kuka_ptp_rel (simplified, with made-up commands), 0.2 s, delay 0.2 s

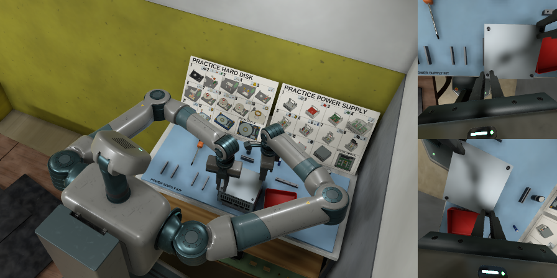R joints 99 48 -103 109 93 -82 -52, 577 -262 109, 0 0 -100, 93 38 0, 15. L joints 85 -3 -86 103 86 -96 123, 439 -149 109, 0 0 -100, 29 -96 0, 15. Torso joints 659. Base. Camera -365 -507 1496, 55 29 -78, 51 -86 4

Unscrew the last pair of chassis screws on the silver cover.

R: PTP_REL {A1 -0.19, A2 -0.04, A3 -0.17, A4 -0.08, A5 -0.17, A6 0.24, A7 24.10}
L: PTP_REL {A1 0.08, A2 0.19, A3 -0.49, A4 0.06, A5 0.13, A6 0.69, A7 -24.65}
L: GRIP(14.7)
SET_torso({t1 2.6})
